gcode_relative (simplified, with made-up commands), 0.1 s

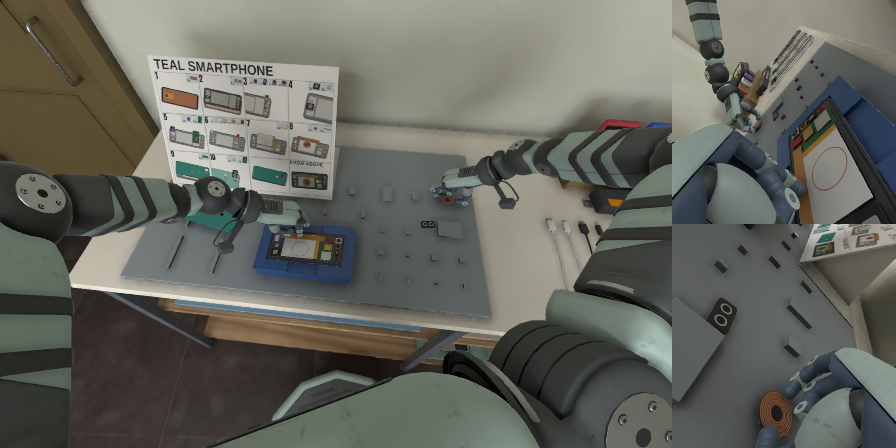R 471 -433 18, 1 0 -100, 63 78 1, 17, tips 14 19 91, 14 60 92, 6 37 62, -8 34 55. L 465 -47 57, -5 -29 -96, 21 93 -29, 0, tips 18 -37 67, 14 -41 105, 5 -36 63, -8 -34 56. Base. Head -18 57. Camera 118 -22 629, 51 -16 -84, -31 -95 0

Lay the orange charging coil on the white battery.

T1 G91 G1 X0.0 Y0.0 Z0.0 A0.0 B0.0 C0.0 S13.8
T2 G91 G1 X0.6 Y-0.4 Z5.1
